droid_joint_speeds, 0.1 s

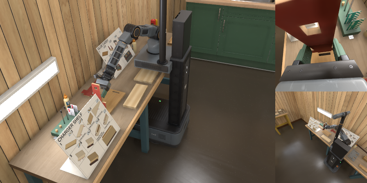R joints -74 60 72 128 15 44, 220 701 152, 3 85 -53, 100 -4 0, 59. Torso joints 561. Base. Camera -662 1926 1305, 34 -71 -61, -92 -40 -5

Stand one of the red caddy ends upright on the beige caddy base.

[0.01, 0.00, 0.07, 0.17, 0.05, -0.18, 0.48, 0.000, 0.000, 0.000, 0.00]
